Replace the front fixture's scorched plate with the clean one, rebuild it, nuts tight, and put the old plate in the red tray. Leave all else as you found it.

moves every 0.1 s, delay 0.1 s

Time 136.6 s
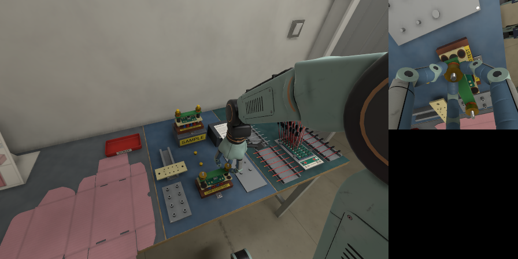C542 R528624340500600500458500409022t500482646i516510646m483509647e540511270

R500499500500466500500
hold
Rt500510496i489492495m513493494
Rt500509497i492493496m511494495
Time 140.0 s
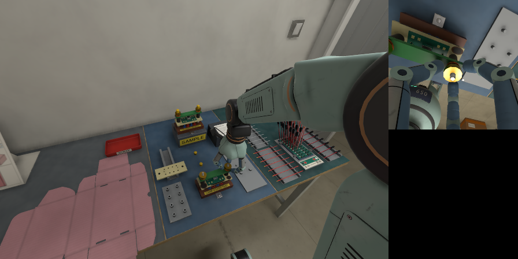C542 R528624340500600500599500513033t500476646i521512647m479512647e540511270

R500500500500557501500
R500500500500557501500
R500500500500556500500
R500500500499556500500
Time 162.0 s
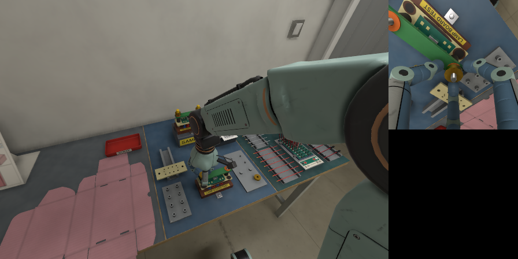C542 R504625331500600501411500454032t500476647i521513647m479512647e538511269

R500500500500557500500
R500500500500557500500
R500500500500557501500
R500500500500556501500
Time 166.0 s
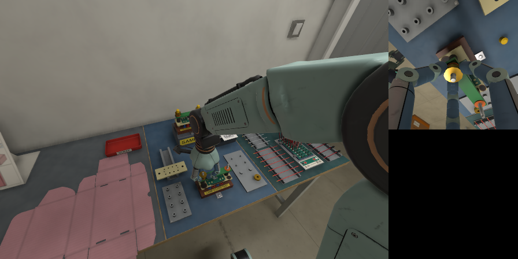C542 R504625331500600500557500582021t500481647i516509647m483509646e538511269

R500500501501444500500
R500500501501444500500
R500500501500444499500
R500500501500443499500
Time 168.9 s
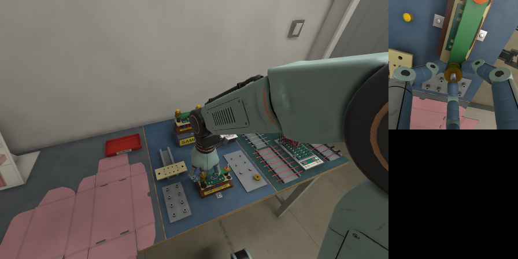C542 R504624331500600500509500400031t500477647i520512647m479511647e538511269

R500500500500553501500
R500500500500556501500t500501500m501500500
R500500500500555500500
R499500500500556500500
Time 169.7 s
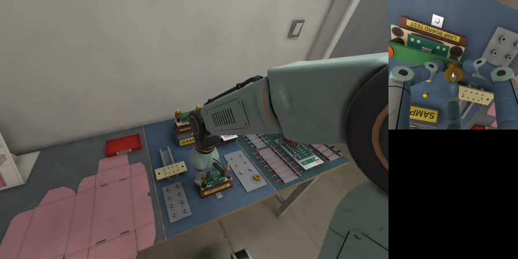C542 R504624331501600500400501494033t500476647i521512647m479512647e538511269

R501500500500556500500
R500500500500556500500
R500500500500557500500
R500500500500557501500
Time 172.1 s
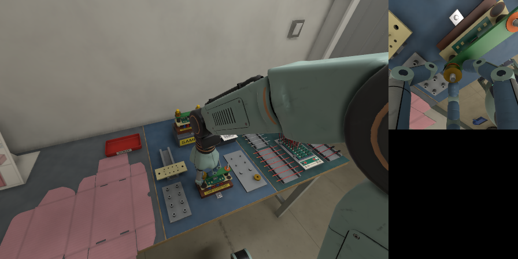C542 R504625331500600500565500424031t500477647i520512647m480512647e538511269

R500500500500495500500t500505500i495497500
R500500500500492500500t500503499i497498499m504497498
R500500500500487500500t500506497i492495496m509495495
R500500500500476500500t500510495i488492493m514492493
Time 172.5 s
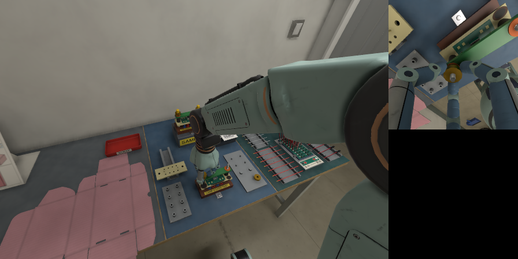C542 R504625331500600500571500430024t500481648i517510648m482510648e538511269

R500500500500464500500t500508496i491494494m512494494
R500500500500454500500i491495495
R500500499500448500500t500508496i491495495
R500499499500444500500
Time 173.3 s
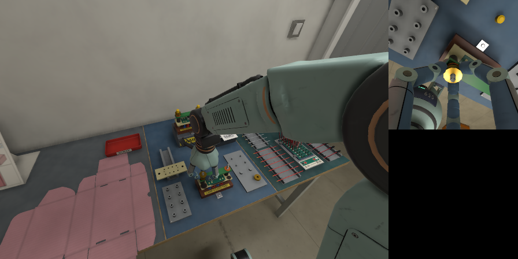C542 R504625331500600499585501552022t500481646i516509646m484510647e538511269

R501499499500445500500
R501499500500445500500
R501499500500443500500
R501499500500444499500
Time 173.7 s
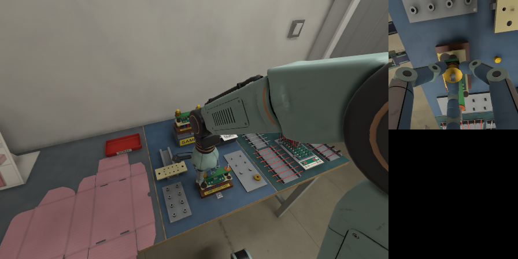C542 R504625331500600500518500598021t500481646i516509646m484509646e538511269

R501499500500444499500
R501499500500444500500
R501499500500445500500
R501499501501443500500
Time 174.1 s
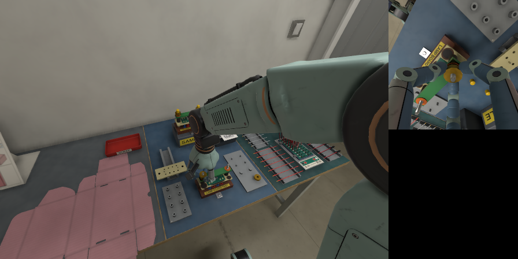C542 R504625331500600500440500580021t500481646i516509646m484510646e538511269

R501499501501444500500
R501499501500444500500
R501499501500444499500
R500499501501444499500
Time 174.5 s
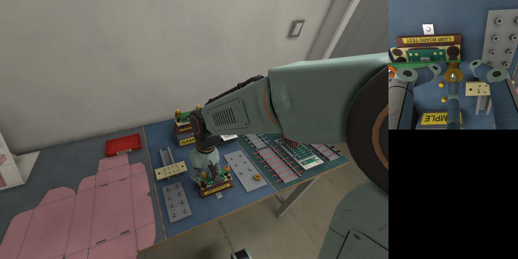C542 R504625331500600500402500519021t500482646i516509646m484510647e538511269

R500499501501443500500
R500499501500443500500
R500499501500445500500
R500499501501444500500
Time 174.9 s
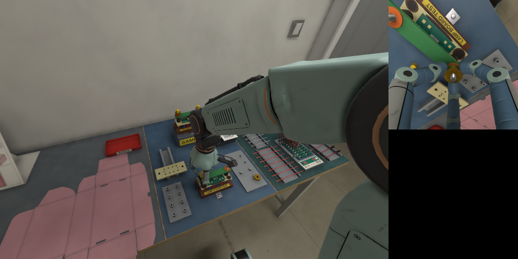C542 R504625331500600500427500431021t500482646i516509646m484510647e538511269

R500499500501443500500
R500499500501443499500
R500499500500447499500
R500499500500467500500
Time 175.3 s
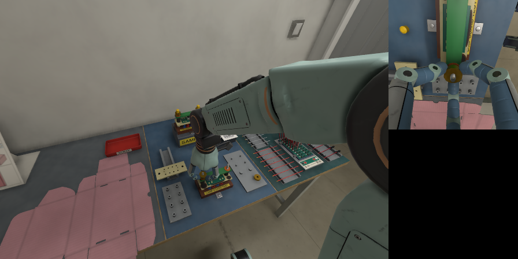C542 R504624331500600500502500400021t500482646i516509646m483510647e538511268

R500500500500488500500
hold
hold
R500499500500502500500t500507497i490495495m511494494
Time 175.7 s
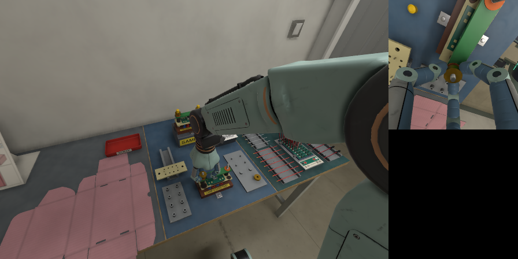C542 R504624331500600500531500405021t500482646i516509646m483510647e538511269

R500499500500504500500t500503499i496498498m504498498
R500499500500508500500t500499500i501501500m499500500
R500500500500513500500t500497500i503502500m497501500
R500500500500524500500t500496500i503502500m497501500
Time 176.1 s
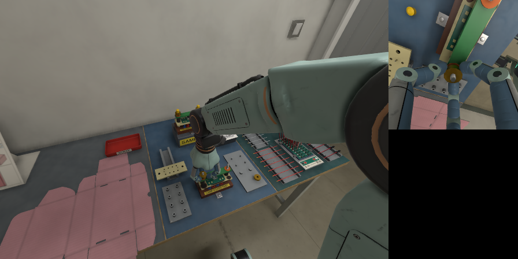C542 R504624331500600500525500403023t500481646i517510646m483511647e538511269

R500500500500536500500
R500500500500546500500
R500500500500552501500m498501500
R500500500500555501500
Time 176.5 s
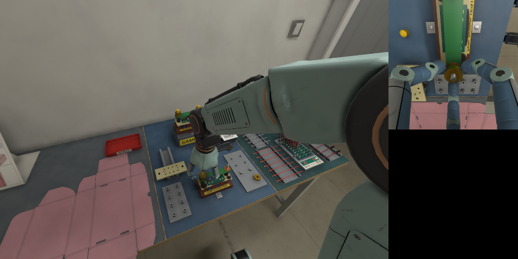C542 R504624331500600500475500403030t500477646i520511646m480512647e538511269

R500500500500556500500t500499500i501500500m499500500
R500500500499557500500
R500500500499557500500
R500500500500556500500i501501500
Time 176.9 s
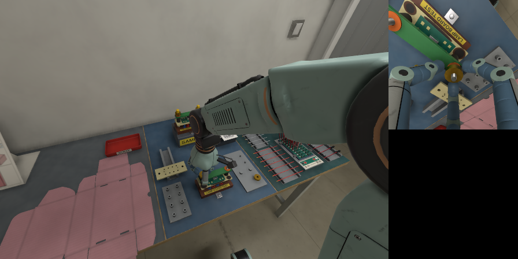C542 R504624331500600500411500454032t500476646i520512646m479512647e538511269

R500500500500557500500
R500500500500556501500
R500500500500556501500
R500500500500557500500
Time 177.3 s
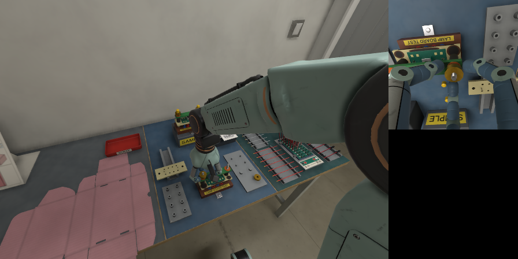C542 R504624331500600500406500534033t500476646i521512646m479512647e538511269

R500500500499555500500
R500500500500557501500
R500500500500557501500
R500500499500557500500
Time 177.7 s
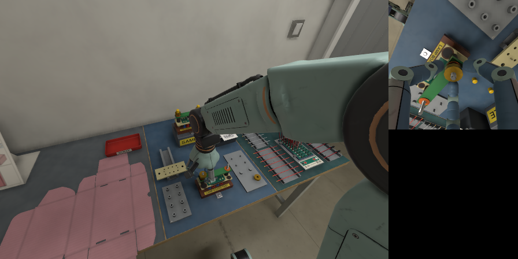C542 R504624331500600500463500593033t500476646i521512646m479512647e538511269

R500500500499556500500
R500500500500556501500
R500500500500556500500
R500500500500556500500
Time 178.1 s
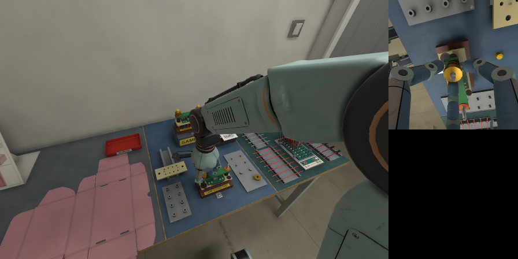C542 R504624331500600500546500589033t500476646i521512646m479512647e538511269

R500500500500556500500
R500500500500557501500
R500500500500556501500
R500500500500555500500
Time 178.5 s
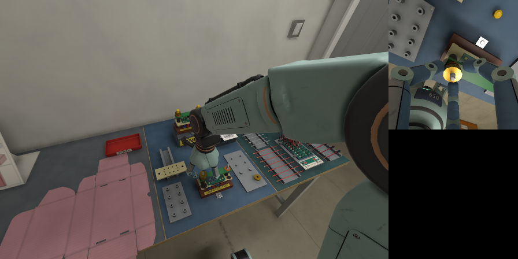C542 R504624331500600500597500525033t500476646i521512646m479512647e538511269

R500500500500556500500
R500500500500556500500
R500500500500553500500
R500500500500533500500
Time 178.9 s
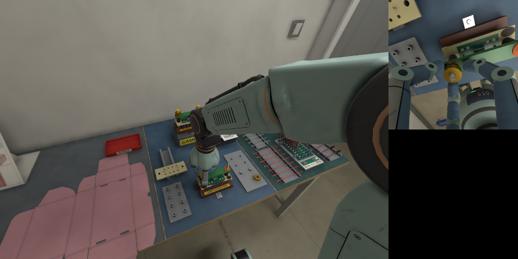C542 R504624331500600500584500445033t500476646i521512646m479512647e538511269

hold
R500500500500502500500
hold
hold
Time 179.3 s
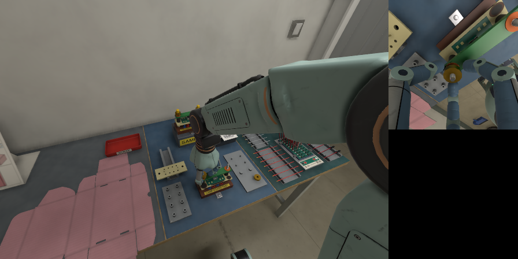C542 R504624331500600500564500423033t500476646i521512646m479512647e538511269

R500500500500498500500t500505500i496498500m505497500
R500500500500496500500
R500500500500496500500i496498500m505497499
R500500500500495500500t500500501i496497500m501500499
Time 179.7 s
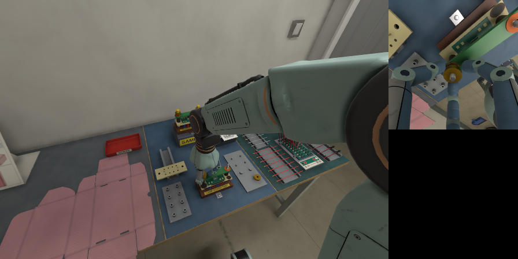C542 R504624331500600500566500425027t500479647i519511646m481511647e538511269

R500500500500492500500t500499500i496497500
R500500500500487500500i496497500
R500500500500476500500t500504498i497498498m505497498
R500500500500465500500t500508497i493496496m509495496
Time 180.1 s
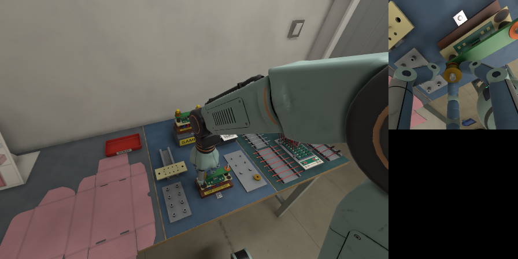C542 R504624331500600500575500434025t500479647i516510647m481511647e538511269

R499500500500455500500t500511495i489492493m513493494
R499500500500447500500t500509497i492493495m509495496
R500500500500445500500t500509497i491492495m510494496
R500500500500444500500t500510496i489491494m511493495
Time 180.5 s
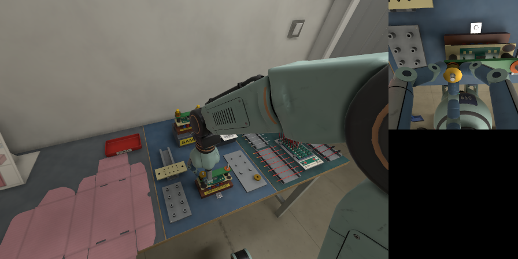C542 R504624331500600500600500492021t500481646i515511646m484510646e538511269

R500500500500444500500t500511495i488490493m512492494
R500500500500444500500
R500500499501443499500
R500500499501445499500
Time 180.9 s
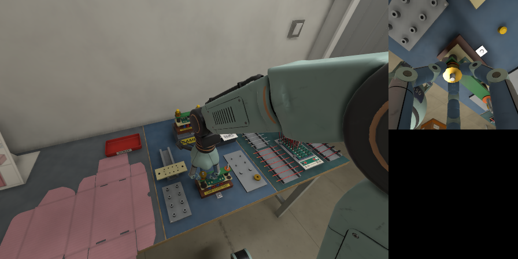C542 R504624331500600499572501569021t500481646i515510646m484510646e538511269

R501500499500444500500
R501500500500444500500
R501500500500445499500
R501500500500444499500
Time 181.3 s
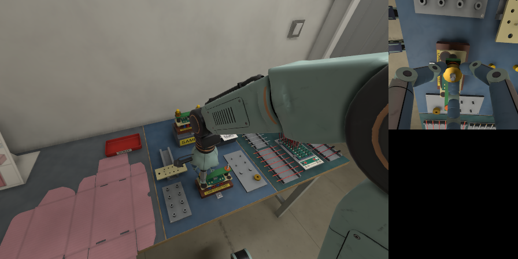C542 R504624331500600500498500600021t500481646i515510646m485510646e538511269

R501500500500444500500i489491493
R501500500500444500500
R501500500500445499500
R501500500500445499500
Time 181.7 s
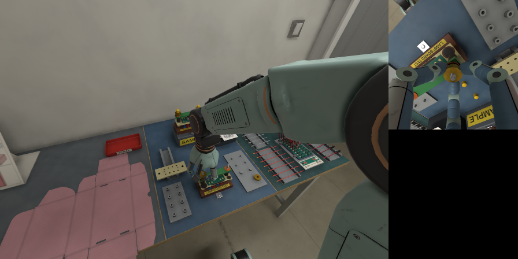C542 R504624331500600500424500565021t500481646i515510646m485510646e538511269

R501500500500445500500
R501499500500443500500
R501499500501444500500
R501500501501444500500
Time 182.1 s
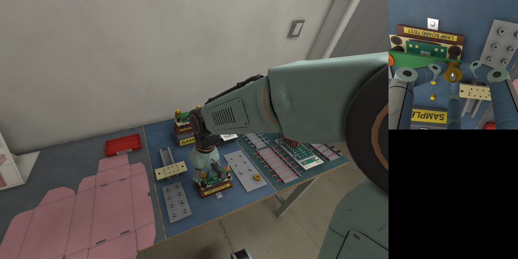C542 R504624331500600500401500488021t500481646i515510646m485510646e538511269

R501500501500443500500
R501499501500444499500
R501499501501445499500
R500500501501444500500
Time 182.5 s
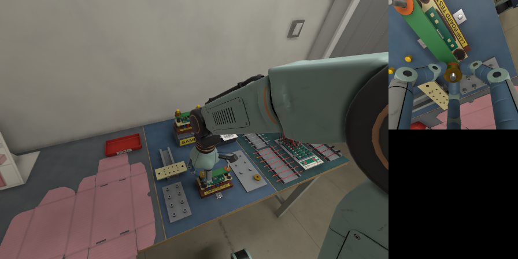C542 R504624331500600500443500418021t500481646i515511646m485510646e538511269

R500500501500443500500
R500499501500447500500
R500499501500467500500
R500500501501489500500
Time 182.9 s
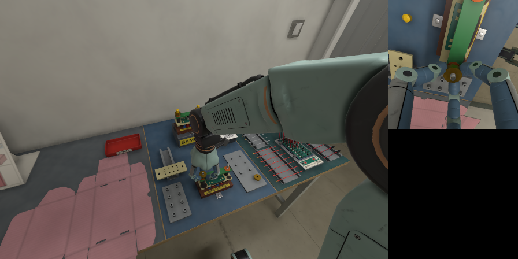C542 R504624331500600500521500402021t500481646i515510646m485510646e538511269

hold
R500499500500500500500
hold
R500500501
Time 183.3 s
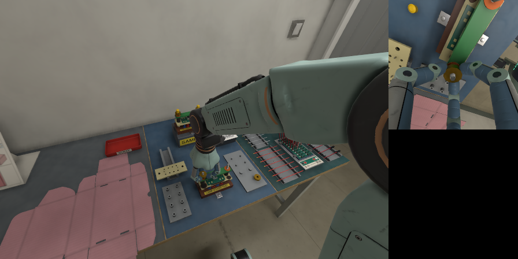C542 R504624331500600500531500405021t500481646i515510646m485510646e538511268

Rt501508497i492492496m509493495
R500500501500502500500t500503499i497497499m503498499
R500500501500504500500t500499500i501501500m499500500
R500500500500508500500t500497500i503502500m497501500
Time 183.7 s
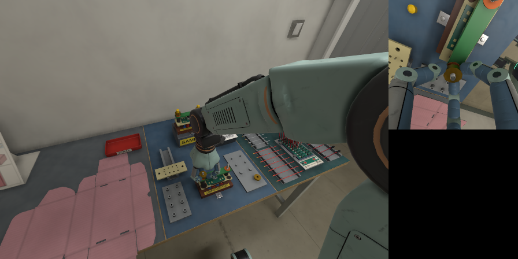C542 R504624331500600500529500404022t500481646i516511646m484511646e538511269

R500500500500513500500t500496500m497501500
R500500500500524500500
R500500500500535500500
R500500500500544500500
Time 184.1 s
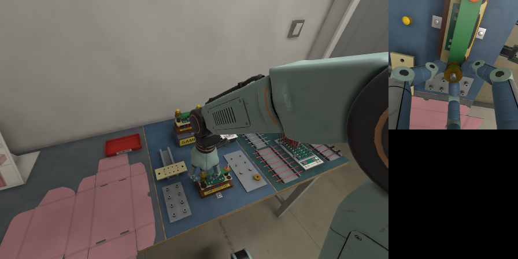C542 R504624331500600500502500400029t500477646i518512646m481512646e538511268

R500500500500549500500i502500500m499500500
R500500500500551500500t500499500
R500500500500552501500i502500500m498500500
R500500500500553501500
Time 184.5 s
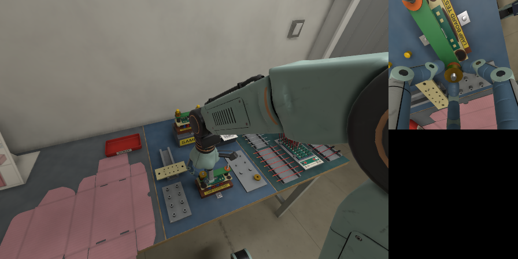C542 R504624331500600501434501424031t500476646i520512646m480512646e538511268

R500500500499552500500i501500500
R500500500499552500500
R500500500500552500500
R500500500500552500500
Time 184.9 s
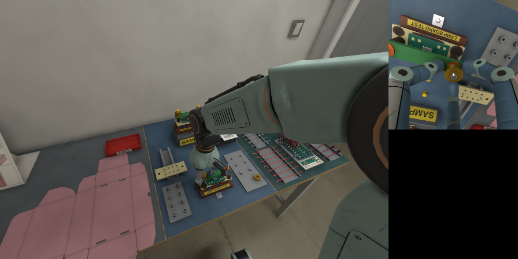C542 R504624331500600500400500492032t500476646i520513646m479512647e538511268

R500500500500552501500
R500500500500551501500
R500500500500548500500
R500500500500529500500
